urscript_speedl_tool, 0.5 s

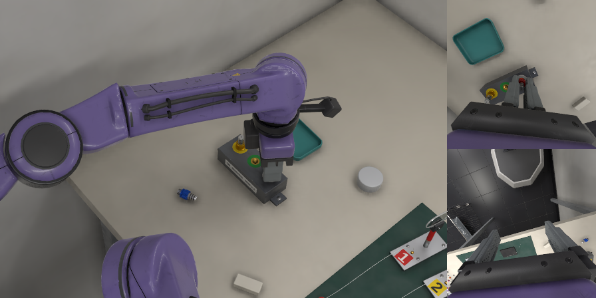R -44 823 318, 0 100 0, -55 0 84, 94. L 115 969 704, 4 100 2, 7 2 -100, 15. Camera 1021, 3 79 61, 100 -4 0

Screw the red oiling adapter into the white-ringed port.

speedl(in_tool([0.000, 0.000, 0.000, 0.00, 0.00, 0.00]), a=5) # right
rq_move(0) # right
speedl(in_tool([0.000, 0.000, -0.001, 0.00, 0.00, -0.23]), a=5) # left
rq_move(174) # left
